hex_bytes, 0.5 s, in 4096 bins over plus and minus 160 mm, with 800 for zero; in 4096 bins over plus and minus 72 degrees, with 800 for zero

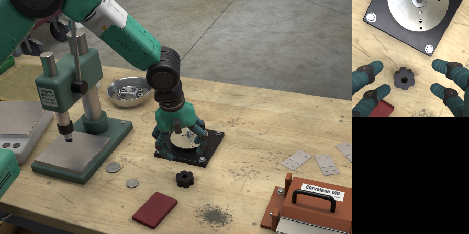R -46 729 952, 9 98 17, 99 -11 9, 63, tips 18 -43 147, 18 36 147, -18 36 146, -18 -36 147. Camera 818, -5 55 83, 100 9 0

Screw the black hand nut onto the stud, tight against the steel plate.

6B07959AA8B27436ACB8180086F7F98007917F38007987F38008747F3
